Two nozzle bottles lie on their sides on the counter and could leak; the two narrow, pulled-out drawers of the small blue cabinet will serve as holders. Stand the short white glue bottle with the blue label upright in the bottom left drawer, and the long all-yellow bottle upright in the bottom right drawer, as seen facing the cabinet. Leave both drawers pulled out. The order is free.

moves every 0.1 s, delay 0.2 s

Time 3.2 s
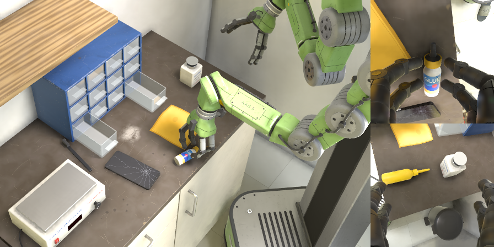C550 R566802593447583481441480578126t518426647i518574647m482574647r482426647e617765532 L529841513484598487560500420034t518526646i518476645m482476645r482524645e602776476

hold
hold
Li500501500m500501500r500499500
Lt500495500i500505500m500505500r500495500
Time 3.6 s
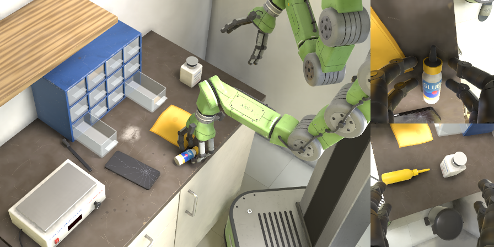C550 R566802593447583481441480578126t518426647i518574647m482574647r482426647e617765532 L529844513483598487560500420044t518530646i518470647m482470647r482529647e602776476

hold
Lt500495500i500505500m500505500r500495500
Lt500495500i500505500m500505500r500495500
Lt500495500i500505500m500505500r500495500
Lt500495500i500505500m500505500r500495500
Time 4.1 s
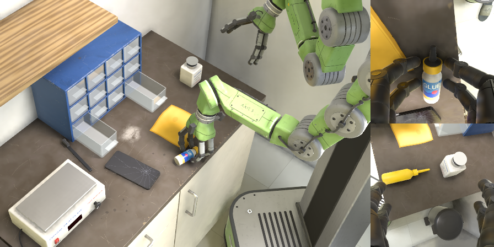C550 R566802593447583481441480578126t518426647i518574647m482574647r482426647e617765532 L529844513483598487560500420033t518524646i518476647m482476647r482524647e602776476

Lt500501500i500501500m500501500r500495500
Lt500494498i500510497m500509497r500491497
Lt500483493i500524490m500524490r500477490
Lt500474488i500536481m500536481r500465481
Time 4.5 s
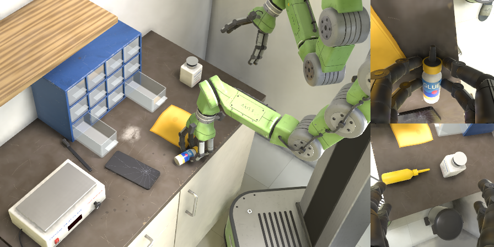C550 R566802593447583481441480578126t518426647i518574647m482574647r482426647e617765532 L529844513483598487560500420029t518522647i518478647m482478647r482521647e602776476

Lt500473487i500537480m500537480r500464480
Lt500474488
hold
Lt500475488r500465481
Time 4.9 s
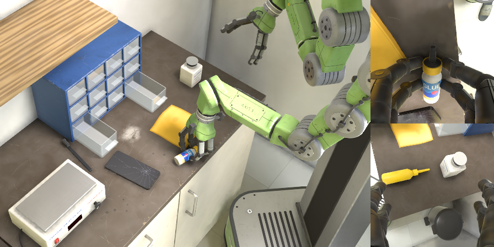C550 R566802593447583481441480578126t518426647i518574647m482574647r482426647e617765532 L529844513483598487560500420023t519519646i518480646m482480646r482519646e602776476

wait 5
L501491499
L501482499
L497472500505497499500
L493468500511493498500
L487475500518487497500
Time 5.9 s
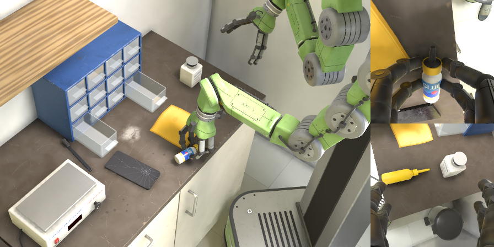C550 R566802593447583481441480578126t518426647i518574647m482574647r482426647e617765532 L529840513483598488560500420023t519519646i518480646m482480646r482519646e603776476

L483488500523483496500
L481495500526482495500
L481497500526482495500
L482498501526481496500
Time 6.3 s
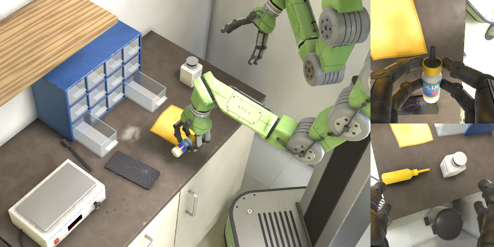C550 R566802593447583481441480578126t518426647i518574647m482574647r482426647e617765532 L525831513487599504570512430023t519519646i518480646m482480646r482519646e600776473

L483499501526481496500
L483499501527481496500
L483499501527481496500
L483499501527481497500
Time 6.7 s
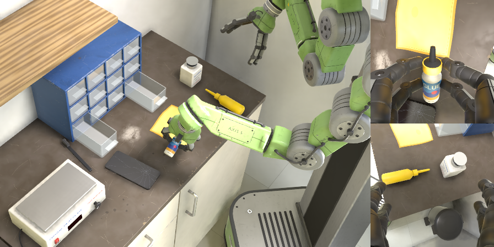C550 R566802593447583481441480578126t518426647i518574647m482574647r482426647e617765532 L516830515487590541588530464023t519519646i518480646m482480646r482519646e599776468

L483499501526481497500
L483499502526481496500
L484500503527481496500
L484500503527481496500
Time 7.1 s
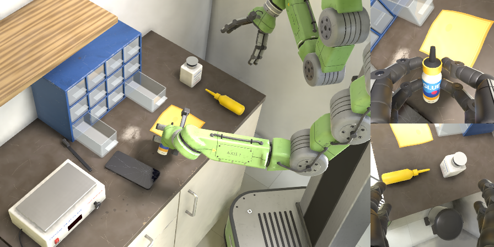C550 R566802593447583481441480578126t518426647i518574647m482574647r482426647e617765532 L508829516476570567595531501023t519519646i518480646m482480646r482519646e599776464

L484500503526481496500
L484500503525481497500
L486501503523483497500
L489501502519486497500
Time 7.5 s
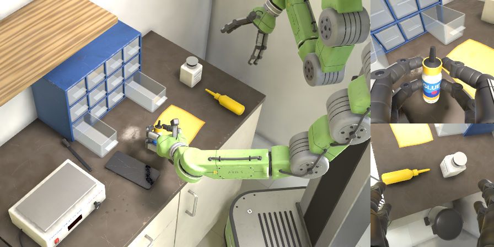C550 R566802593447583481441480578126t518426647i518574647m482574647r482426647e617765532 L500828518459543581591518536023t519519646i518480646m482480646r482519646e598776463

L493500502514490498500
L497500502507494500500
L500500501502498500500
hold
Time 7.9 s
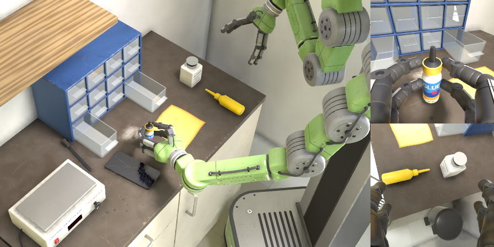C550 R566802593447583481441480578126t518426647i518574647m482574647r482426647e617765532 L494828518444522580582501557023t519519646i518480646m482480646r482519646e596776463

hold
hold
hold
L501505501
L501510501499500499500
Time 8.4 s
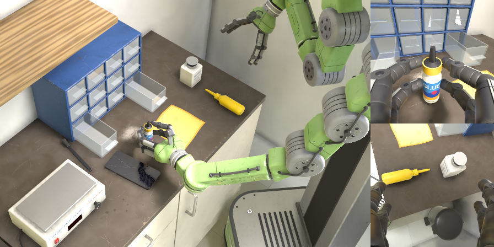C550 R566802593447583481441480578126t518426647i518574647m482574647r482426647e617765532 L494828519443521579581500558023t519519646i518480646m482480646r482519646e596776463

L501511501
L500508500499500499500
L500506500499500499500
L501504500t500481492i500529487m500529487r500472487
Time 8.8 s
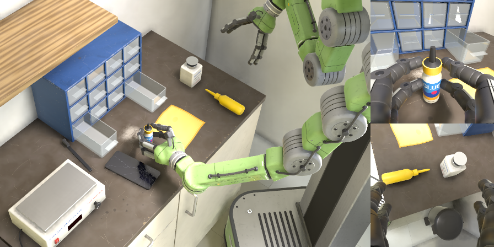C550 R566802593447583481441480578126t518426647i518574647m482574647r482426647e617765532 L494832519443522579581500558023t519519646i518480646m482480646r482519646e594775464

Lt500493498i500510497m500510497r500490497
L501500500t500501500i500499500m500499500r500501500
Lt500501500m500499500r500501500
Lt500501500i500499500m500499500r500501500
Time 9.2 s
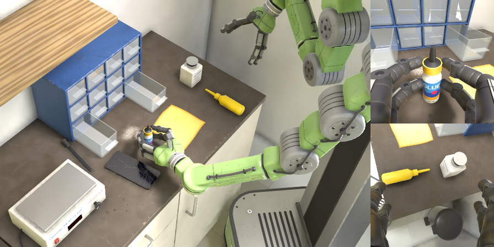C550 R566802593447583481441480578126t518426647i518574647m482574647r482426647e617765532 L494834519443523579581500558025t519520646i518479646m482479646r482519646e592774464

Lt500502500i500499500m500499500r500502500
Lt500506500i500495500m500495500r500506500
Lt500512500i500489500m500489500r500512500
Lt500509500i500491500m500491500r500510500
Lm500494500
